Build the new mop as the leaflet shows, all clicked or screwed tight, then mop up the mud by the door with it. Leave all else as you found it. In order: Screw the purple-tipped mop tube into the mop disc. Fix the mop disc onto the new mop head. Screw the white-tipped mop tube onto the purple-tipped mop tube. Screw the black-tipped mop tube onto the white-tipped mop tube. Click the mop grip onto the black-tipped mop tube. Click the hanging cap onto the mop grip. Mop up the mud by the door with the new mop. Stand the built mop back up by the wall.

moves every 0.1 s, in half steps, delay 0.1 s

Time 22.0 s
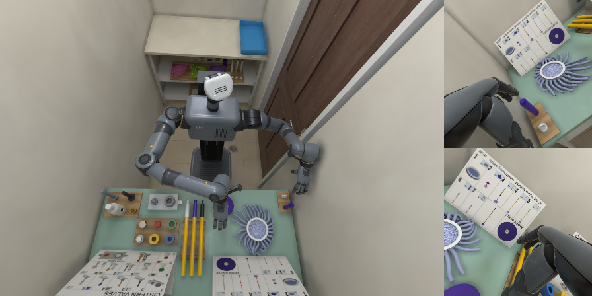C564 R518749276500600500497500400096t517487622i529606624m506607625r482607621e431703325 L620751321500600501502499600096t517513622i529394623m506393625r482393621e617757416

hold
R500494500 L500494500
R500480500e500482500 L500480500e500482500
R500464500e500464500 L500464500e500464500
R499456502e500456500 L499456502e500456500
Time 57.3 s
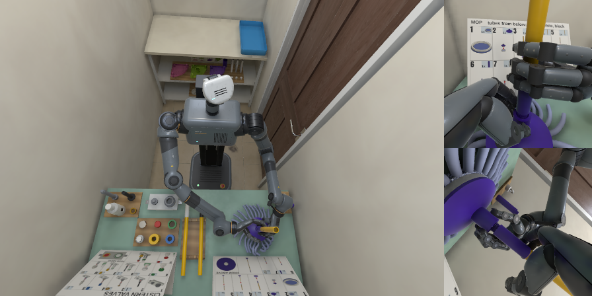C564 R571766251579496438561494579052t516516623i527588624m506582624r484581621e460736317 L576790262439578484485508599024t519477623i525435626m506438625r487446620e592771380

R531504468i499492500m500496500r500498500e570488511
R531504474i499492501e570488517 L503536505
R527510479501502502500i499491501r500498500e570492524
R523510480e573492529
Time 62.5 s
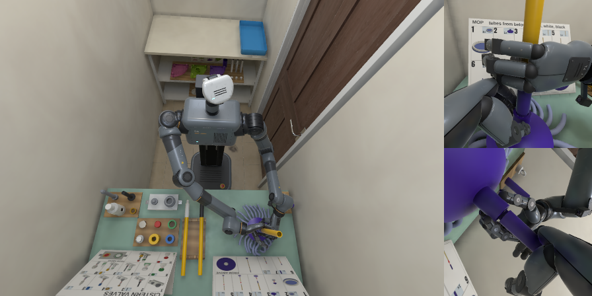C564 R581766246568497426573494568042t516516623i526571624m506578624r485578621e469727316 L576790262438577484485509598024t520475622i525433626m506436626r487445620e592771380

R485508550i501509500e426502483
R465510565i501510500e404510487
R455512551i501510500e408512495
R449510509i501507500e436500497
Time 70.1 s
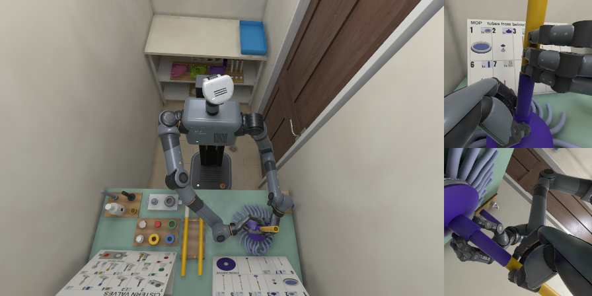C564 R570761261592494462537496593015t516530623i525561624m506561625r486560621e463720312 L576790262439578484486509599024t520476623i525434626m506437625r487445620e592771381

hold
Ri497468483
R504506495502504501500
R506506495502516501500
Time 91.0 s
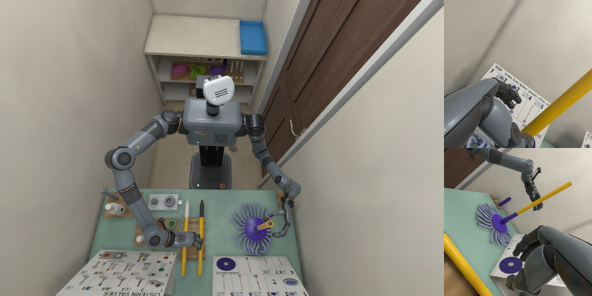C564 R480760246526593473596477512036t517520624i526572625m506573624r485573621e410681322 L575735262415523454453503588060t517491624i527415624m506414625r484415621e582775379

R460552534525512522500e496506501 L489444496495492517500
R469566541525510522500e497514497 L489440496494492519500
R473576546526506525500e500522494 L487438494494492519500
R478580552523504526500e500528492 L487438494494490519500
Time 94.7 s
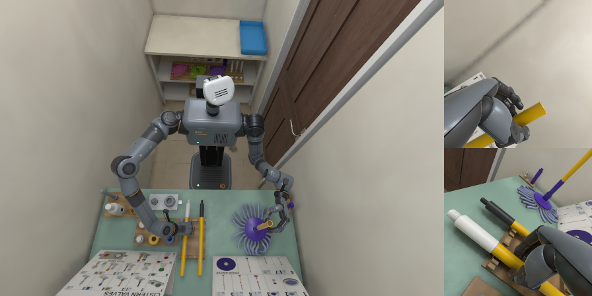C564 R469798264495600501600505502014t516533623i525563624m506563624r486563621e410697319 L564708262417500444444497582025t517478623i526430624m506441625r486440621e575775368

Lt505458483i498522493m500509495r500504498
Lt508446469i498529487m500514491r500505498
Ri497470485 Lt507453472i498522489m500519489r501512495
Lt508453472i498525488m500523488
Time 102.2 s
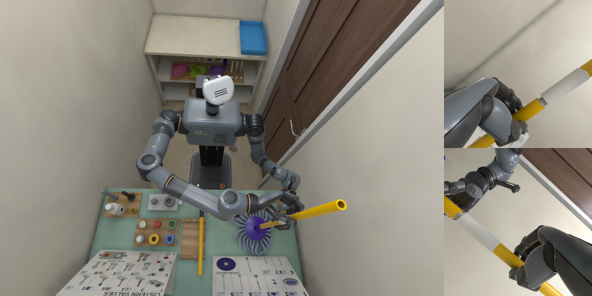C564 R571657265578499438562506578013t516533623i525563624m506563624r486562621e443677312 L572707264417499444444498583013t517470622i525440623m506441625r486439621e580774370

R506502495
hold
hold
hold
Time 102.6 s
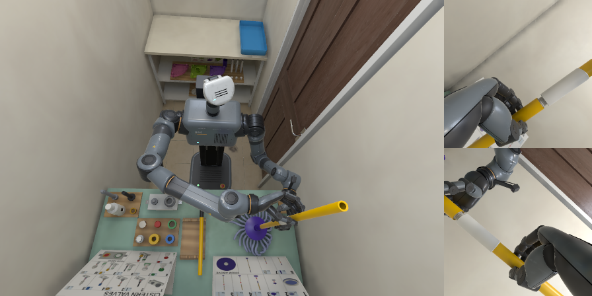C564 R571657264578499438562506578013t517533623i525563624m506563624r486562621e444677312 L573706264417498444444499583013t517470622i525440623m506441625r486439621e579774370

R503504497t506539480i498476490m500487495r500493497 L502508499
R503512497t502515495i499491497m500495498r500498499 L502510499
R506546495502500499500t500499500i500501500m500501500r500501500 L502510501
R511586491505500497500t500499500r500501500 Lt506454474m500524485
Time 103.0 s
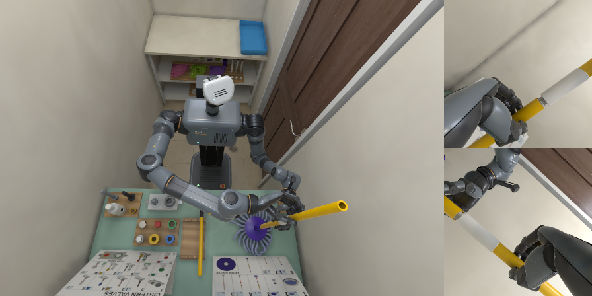C564 R571657264578499438562506578014t516532623i525563624m506563624r486563620e444677312 L573707264417498444444499583013t517470622i525440623m506441625r486439621e579774370

R514610488507500496500t501498500i500503500m500503500r500502500
R509600486507500496500t500496500i500504500m500503500r500503500 L506510494
R486562477t500490500i501509500m500509500r499508500
R468520467t500486501i501514501m500513501r499513501
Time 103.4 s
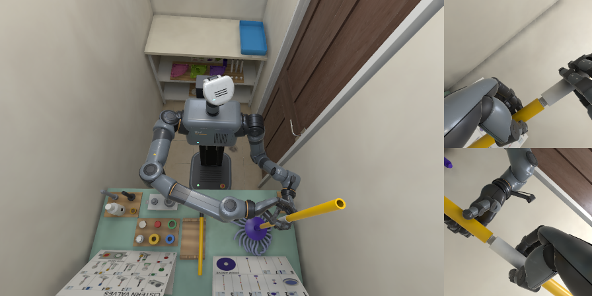C564 R573679262578500438562501578019t516530623i525566624m506566624r486566620e442694308 L572707264417497444444499583013t517471622i525441623m506441625r486440621e579775370

R476500461t500487501
R498500458i501507500m500506500r499507500
R521502460t500497500r500503499
R530502465i500497500r500502499
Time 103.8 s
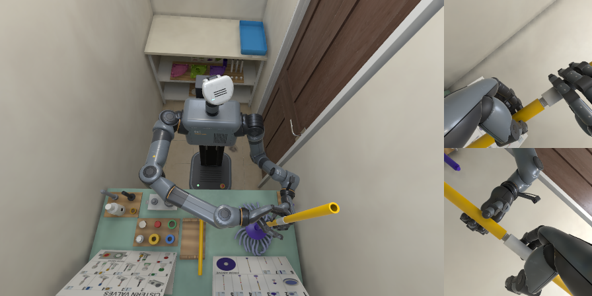C564 R570679255579500438562501579049t516516624i527586625m506578625r484580621e445694308 L571707263417498444444499583013t517470622i525440623m506441625r486440621e579775370

R532500472i499494500m500499500r500498500
R533498475i499493500m500499500r500497500
R535500473i499492500 Lt508451469i498525487m500520490r501508497
R538500478i499492501
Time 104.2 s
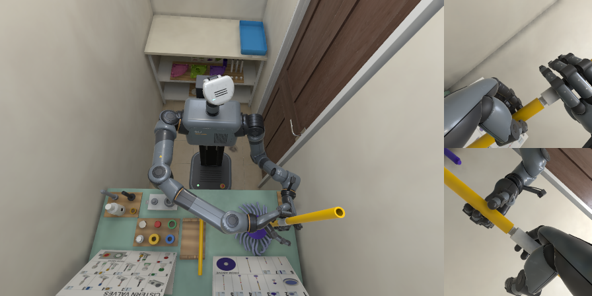C564 R576679252579500439561501579048t516516624i527584624m506578625r485579621e452694308 L572707263417498444444499583013t517469622i525439623m506440625r486439621e579774370

R538498491
R532498506 Lt507454471i498528486m500522488r501510496
R509500526
R482500545i500501500
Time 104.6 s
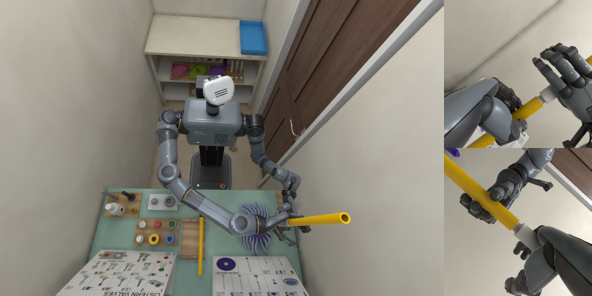C564 R583679252578500438562501578044t516516624i526577625m506577625r485578621e458694309 L573707264417498444444499583013t518467621i525437624m506439626r486437622e579774370

R455498551
R440498546i500501500
R441500515
R454500480
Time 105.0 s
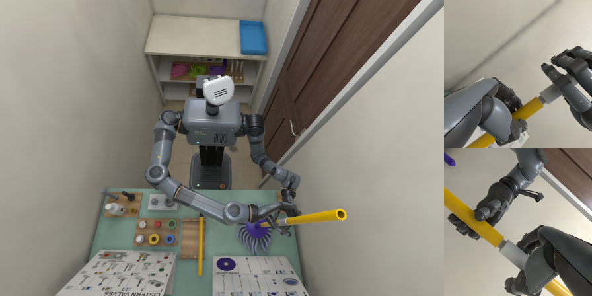C564 R573679261578500438562501578045t516516624i526578625m506577625r485578621e442695308 L572707264417498444444499583013t518467622i525437624m506439626r486437622e579775371

R481502461
R504502459 Lt506455472m500523488r501511496
R519502464r500498500
R526500468i500495499
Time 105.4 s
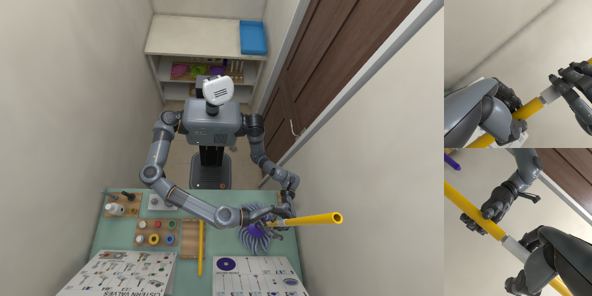C564 R569679256579500438562501579047t516516624i527581625m506578625r484579621e443695308 L572707263417498444444499583013t518467622i525437624m506439626r486437622e579775370

R532500470i499493499
R535500473i499493499
R536502478i499494500
R537502482
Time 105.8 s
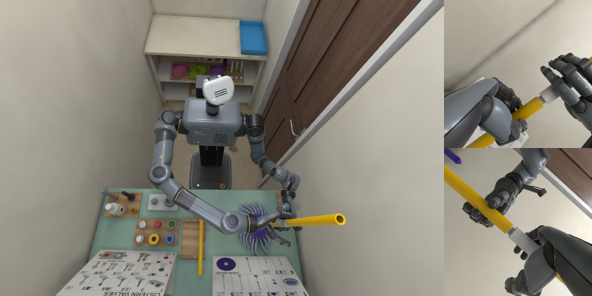C564 R576679251579500438562501579046t516516624i526579624m506577625r485578621e452694308 L572707263417498444444499583013t518467621i525437624m506439626r486437622e579774370

R538500491
R537500501
R524502503
R513502498i500501501 Lt505456474m500524487r501512495
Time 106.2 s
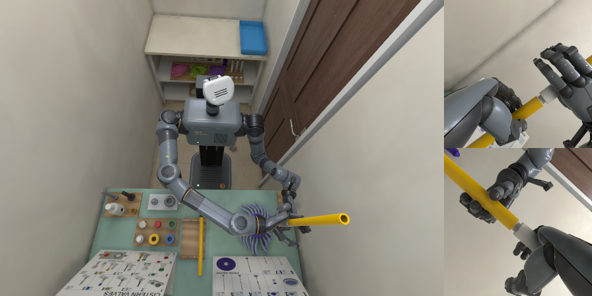C564 R584679251579500438562501579043t516516624i526574624m506577625r485578621e460694309 L573707263417498444444499583012t518467621i525437624m506438626r486437622e579774370

Ri500503501
Ri500503500
R503502497
R492500519
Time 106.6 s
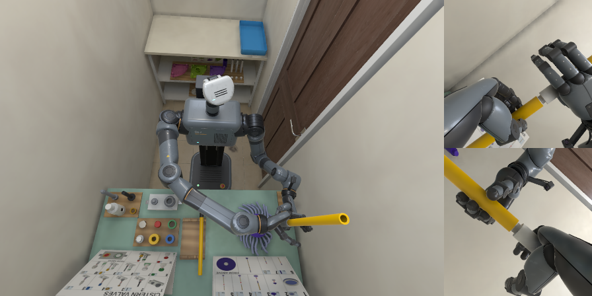C564 R584679251578500438562501578044t516516624i526577625m506577625r485578621e460694309 L573707263417498444444499583013t518467621i525437624m506439626r486437622e579774370

R475500540
R454500553
R439500548 Lt506454472m500522488r501510496
R441500513
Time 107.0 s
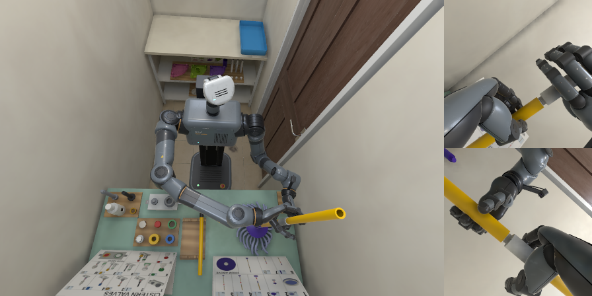C564 R579679258578500438562501578045t516516624i526577625m506577625r485578621e450695308 L573707264417498444444499583013t517469622i525438623m506440626r486438621e579774371

R453500477e463494503
R481502461
R506502460
R520502462
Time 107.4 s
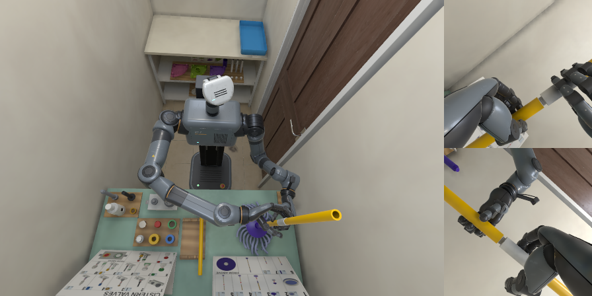C564 R569679257579500438562501579047t516516624i527580625m506578625r485579621e443694308 L571707263417498444444499583013t517468622i525438623m506439626r486438621e579775370

R528500469i500495500
R532500472i499493500
R535502475
R537502476i499493500
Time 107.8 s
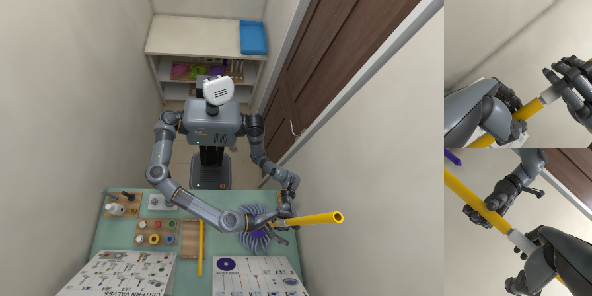C564 R575679252579500439561501579046t516516624i527580624m506577625r485578621e452694308 L572707263417498444444499583013t518468622i525438624m506439626r486438621e579775370

R538502478
R539502489
R534502504
R511500526 Lt505455473m500523487
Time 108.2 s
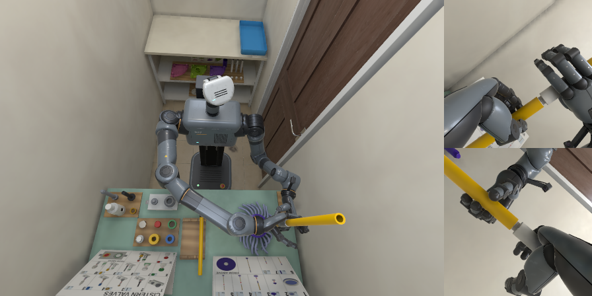C564 R582679250578500438562500578043t516516624i526574625m506577625r485578621e459693309 L573707263417498444444499583013t518467622i525437624m506439626r486438621e580775370

R485500543i500501500
R455500551i500503500
R440502546
R441500513i500502500
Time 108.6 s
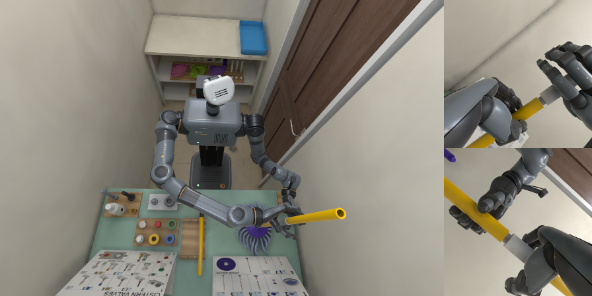C564 R577679260578500438562501578044t516516624i526576625m506577625r485578621e445694308 L572707264417498444444499583013t517468622i525438623m506439626r486438621e579775370

R455500478i500501500
R480502463i500501500
R504504459
R520502462
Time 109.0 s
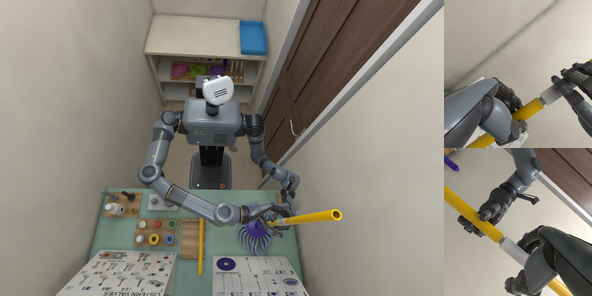C564 R569679258579500438562501579046t516516624i527580625m506578625r485579621e441694308 L572707264417498444444499583013t517468622i525438623m506439626r486438621e579775370

R529502467i500495500
R534500473i499493500
R535500475i499493500
R537502476i499493500
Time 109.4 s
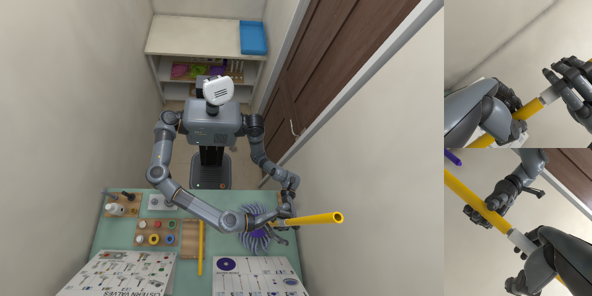C564 R574679252579500439561501579046t516516624i527581624m506577625r485578621e449694308 L572707263417498444444499583013t517468622i525438624m506439626r486438621e579775370

R537502480
R538502491
R535502500
R525502501
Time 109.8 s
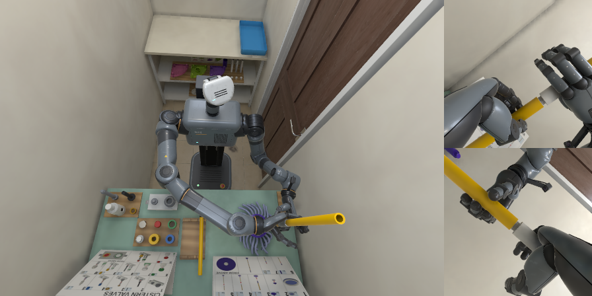C564 R581679250578500438562500578043t516516624i526575625m506577625r485578621e458694309 L573707263417498444444499583013t517468622i525437624m506439626r486438621e579775370

Ri500501500
Ri500503500
Lt506456474m500524486
R504502495i500502500
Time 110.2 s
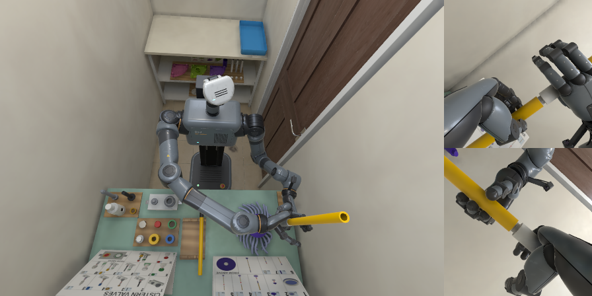C564 R584679251579500438562501579044t516516624i526575625m506577625r485578621e460694309 L573707263417498444444499583013t517467622i525437624m506439626r486438621e580775370

R493502517i500501500
R476500539
R454500553
R441500549
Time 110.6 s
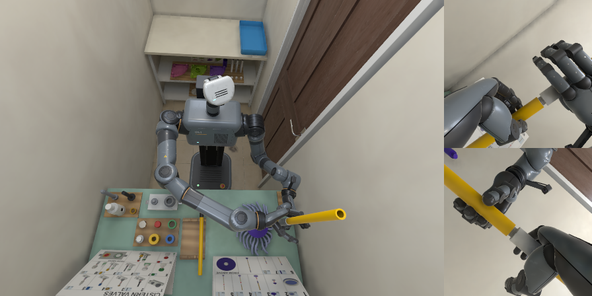C564 R580679257578500438562501578045t516516624i526577625m506577625r485578621e450694308 L573707264417498444444499583013t517468622i525438623m506440625r486438621e579775370

R441500513
R453502477
R481502461
R504502459
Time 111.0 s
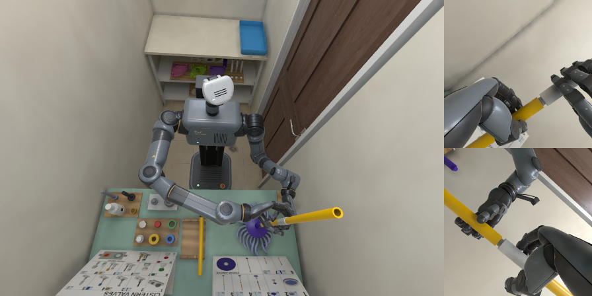C564 R569679259578500438562501578046t516516624i527579625m506578625r485579621e441695308 L572707264417498444444499583013t517468622i525438623m506440625r486438621e579775370

R520502462
R528502469i500495500
R532500470i499493500
R535500473i499493500
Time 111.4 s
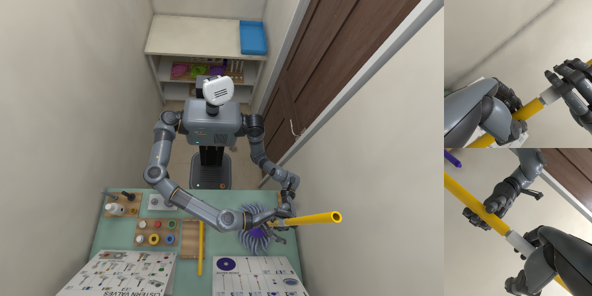C564 R572679253579500438562501579047t516516624i527582625m506577625r485578621e447695308 L572707263417498444444499583013t517468622i525438623m506439625r486438621e579775370

R537502476500502500500i499493500
R537502480i499493500
R538500491
R534500504
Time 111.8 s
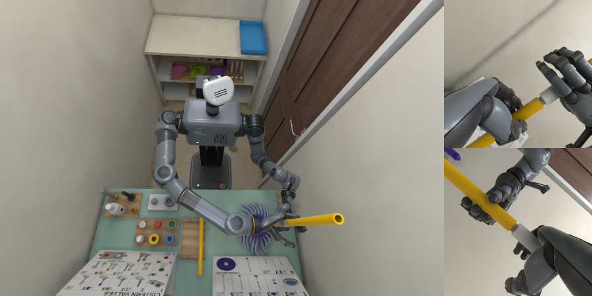C564 R580679250579500438562500579044t516516624i526576625m506577625r485578621e457694308 L572707263417498444444499583013t517468622i525438623m506439625r486438621e579775370

R511502524i500499500
R485502543i500501500e454498494
R455500551i500504500e422498495
R440500546
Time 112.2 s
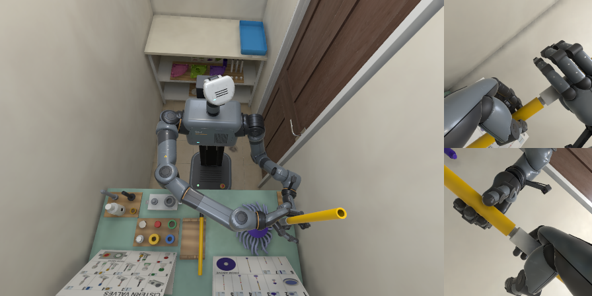C564 R581679257578500438562501578043t516516624i526574625m506577625r485578621e450694308 L573707264417498444444499583013t517468622i525438623m506440625r486438621e579774371

R440500513
R452500479i500501500
R481502461
R506502460
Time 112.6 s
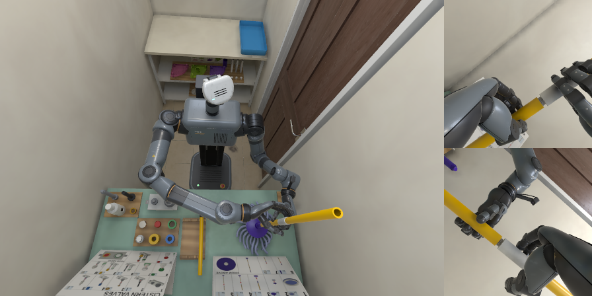C564 R569679259579500438562501579046t516516624i527579625m506578625r485579621e441694308 L572707264417498444444499583013t517468622i525438623m506440625r486438621e579774371

R520502462
R528502469i500495500
R532502472i499493500
R535500475i499493500
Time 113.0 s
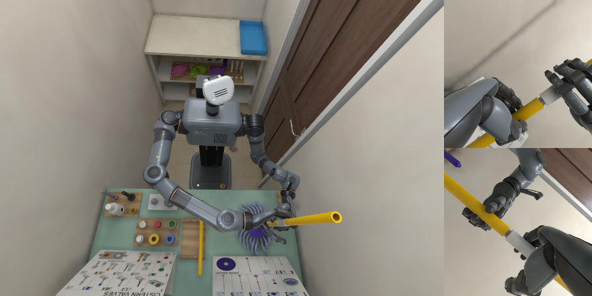C564 R573679253579500438562500579047t516516624i527581625m506577625r485578621e449694308 L572707263417498444444499583013t517468622i525438623m506439625r486438621e579774370

R537500476i499493500
R538502478
R539502489
R534502504i500497500
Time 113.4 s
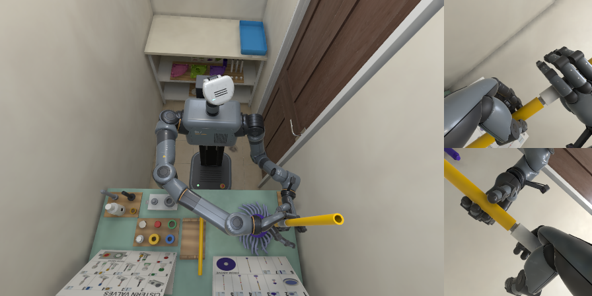C564 R580679250579500438562500579044t516516624i526576625m506577625r485578621e456694308 L572707263417498444444499583013t517468622i525438623m506439625r486438621e579774370

R511502526i500499500
R488502540i500501500
R483500528i500503500
R493500510i500503500
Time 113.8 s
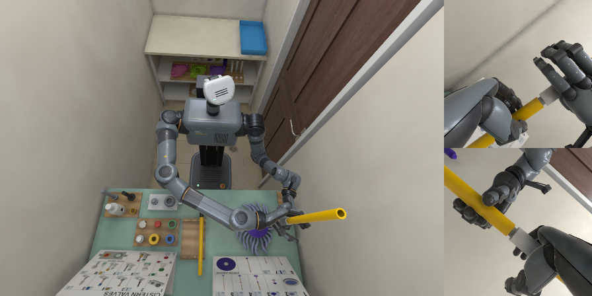C564 R581679256578500438562501578043t516516624i526574625m506577625r485578621e453694308 L573707264417498444444499583013t517468622i525438623m506440625r486438621e579774371

R504500501
Ri500501500
Ri500501500
hold
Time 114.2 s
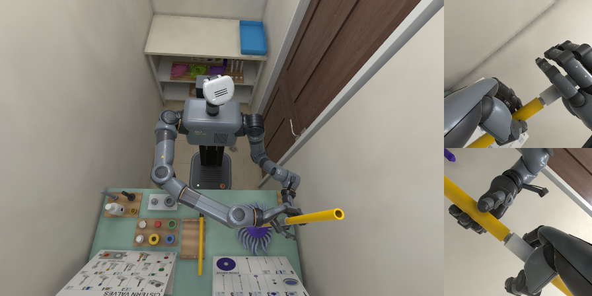C564 R581679257578500438562500578044t516516624i526577625m506577625r485578621e453694308 L573707264417498444444499583013t517468622i525438623m506440625r486438621e579774371

R499500498
R499500498
hold
hold
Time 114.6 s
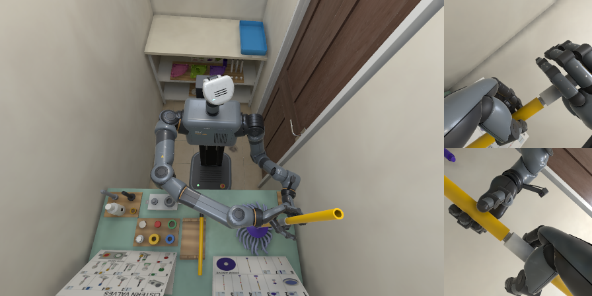C564 R580679257578500438562500578045t516516624i526577625m506577625r485578621e453694308 L572707264417498444444499583013t517468622i525438623m506440625r486438621e579774371

hold
hold
R472502516 L503510497
R443502529 L502514499
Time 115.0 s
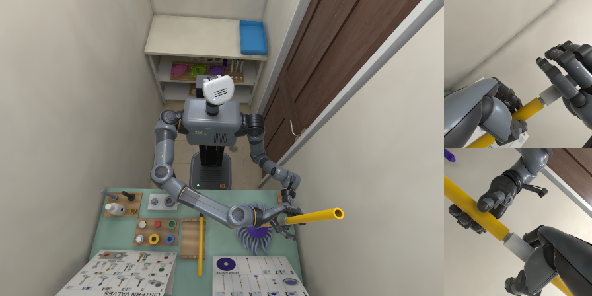C564 R579679258578500438562501578045t516516624i526577625m506577625r485578621e450694308 L573707264417498444444499583013t517468622i525438623m506440625r486438621e579774371

R433500507
R445500475 L501514498
R477502458
R506502454
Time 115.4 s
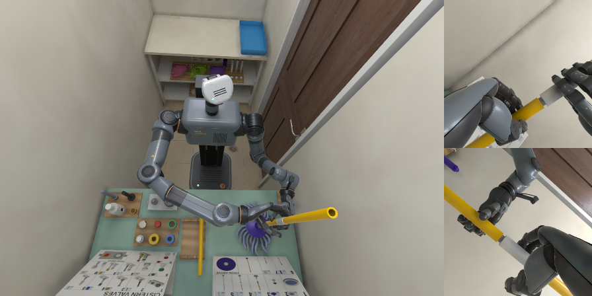C564 R567679257579500438562501579048t516516624i527582625m506579625r485579621e441695308 L570708264417498445445499583013t517469622i525438623m506440625r486438621e578775371

R521502458i499494500
R528502463i499491500 Lt508453470i498526487m500521490r501509497
R531502466i499489500
R533502466i499488500
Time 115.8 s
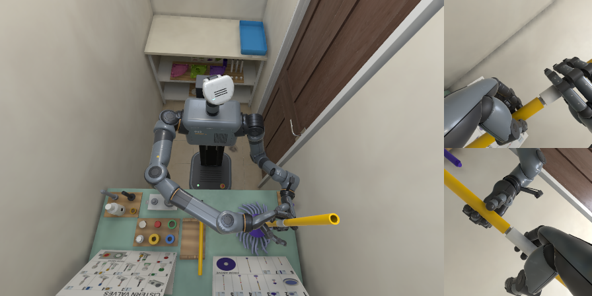C564 R573679251579500439561500579047t516516624i527582624m506577625r485578621e449694308 L571708263417498444444499583013t518466622i525436624m506438626r486437622e579774371

R539502470i499489500
R541502477
R539502489
R533502502
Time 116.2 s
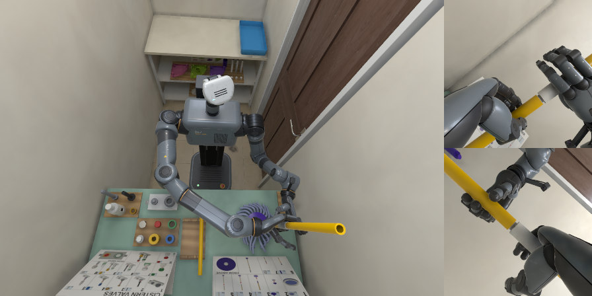C564 R581679249578500438562500578042t516516624i526573624m506577625r485578621e459694309 L572708263417498444444500583012t519464621i525434625m506437627r486436622e579774371

R509502526i500499500
R481502547i500501500
R454500553i500505500
R440500546i501505500
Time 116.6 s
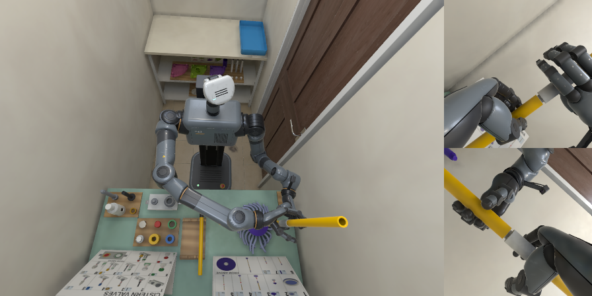C564 R578679257578500438562501578043t516516624i526573624m506577625r485578621e450695308 L572707264417498444444500583012t519465621i525434624m506437627r486436622e579774371

R442502511i500504500
R453502475e463496503
R479502458i500501500
R503502455
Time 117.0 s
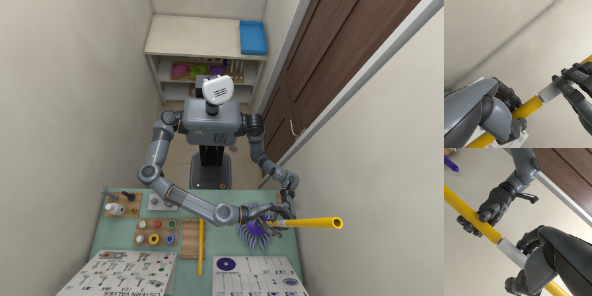C564 R568679258579500438562501579048t516516624i527581625m506580625r485578621e441695308 L571708264417498445445500583012t519465621i525434624m506437627r486436622e579775371

R519502458i500495500
R528502465i499493500m500497499
R533500468i499491500m500499500
R537500469i499490500
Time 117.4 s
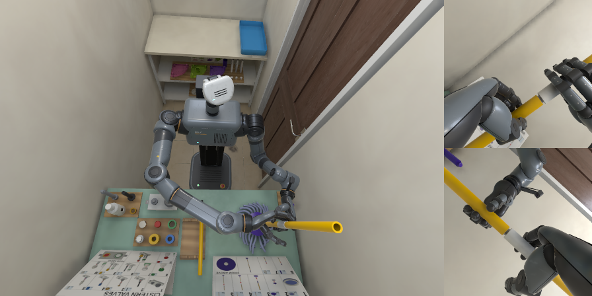C564 R573679251579500439561500579047t516516624i527582624m506577624r485578621e449694308 L571708263417498445445500583012t519464621i525434625m506437627r486436622e579775371

R537502474i499491500
R538504478i499492500 Lt506458472i497531485m500524487
R539502489i499493500
R535502502
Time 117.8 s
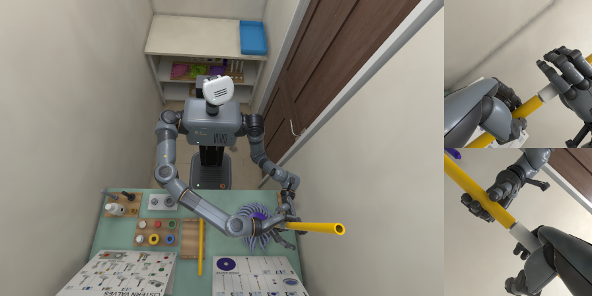C564 R581679249578500438562500578043t516516624i526574625m506577625r485578621e459693309 L572708263417498444444500583012t519464621i525434625m506437627r486436622e579775371

R511502526i500499500
R483502547i500501500
R454500553i500504500
R440500546i500505500
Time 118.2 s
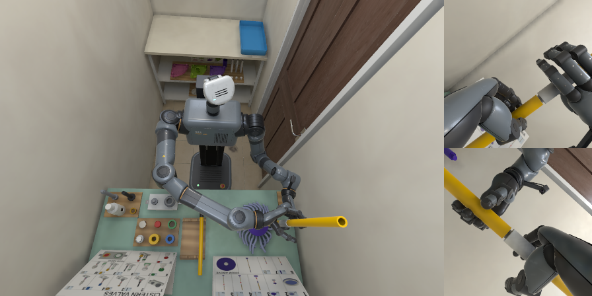C564 R579679256578500438562501578042t516516624i526573625m506577625r485578621e454694308 L573707264417498444444500583012t519465621i525435624m506438627r486436622e579775371

R440500511
R453502475
R479504458
R503504455m500499500
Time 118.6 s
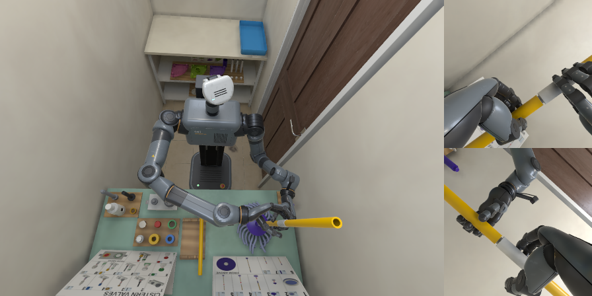C564 R568679258579500438562501579048t516516624i527581625m506580625r485578621e441695308 L571708264417498445445500583012t519465621i525435624m506438627r486436622e579775371

R519502458i500495500m500497499
R528500465i499493500
R533502468i499491500
R537502469i499490500
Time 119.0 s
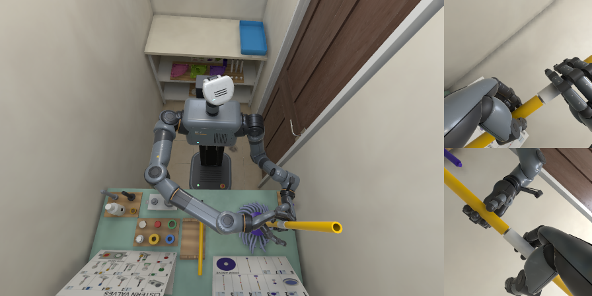C564 R573679251579500439561500579047t516516624i527582625m506577624r485578621e449694308 L572708263417498445445500583012t519465621i525434624m506437627r486436622e579775371

R537502474i499491500
R539502476i499491500
R540502487
R535502502
